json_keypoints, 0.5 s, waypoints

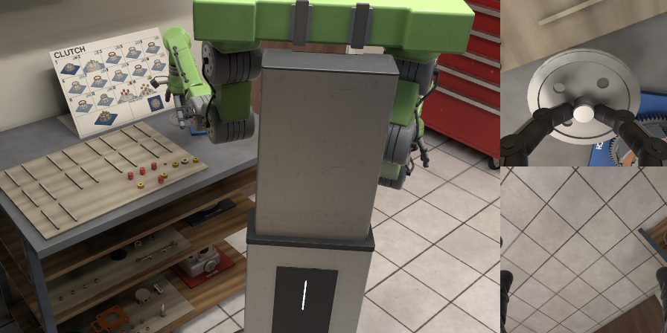R 349 -297 85, 0 0 -100, 0 100 0, 126, tips 18 -74 147, 18 74 147, -18 74 147, -18 -74 147. L 498 398 113, -1 1 -100, 92 40 0, 126, tips 18 98 131, 18 -104 128, -18 -15 145, -18 16 144. Base. Camera -1082 102 976, 83 3 -55, 6 -100 3
{"right": {"points": [349.7, -296.6, 205.3, 349.5, -369.7, 85.3, 349.5, -223.6, 85.3], "thumb": [18.4, -73.8, 146.7], "index": [18.4, 73.6, 146.7], "middle": [-18.4, 73.6, 146.7], "ring": [-18.4, -73.6, 146.7]}, "left": {"points": [499.3, 397.5, 232.9, 565.3, 427.6, 112.6, 431.5, 368.9, 113.3], "thumb": [18.4, 98.2, 130.9], "index": [18.4, -104.2, 127.7], "middle": [-18.4, -15.0, 144.6], "ring": [-18.4, 16.1, 144.5]}, "base": [0.0, 0.0, 0.000]}

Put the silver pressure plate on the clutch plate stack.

{"right": {"points": [349.4, -296.6, 205.4, 349.2, -369.6, 85.3, 349.2, -223.5, 85.5]}, "left": {"points": [572.0, 356.6, 242.4, 640.1, 383.3, 122.5, 503.5, 331.6, 122.4], "thumb": [18.4, 98.3, 130.9], "index": [18.4, -104.9, 126.0], "middle": [-18.4, -4.3, 140.5], "ring": [-18.4, 5.2, 140.5]}}
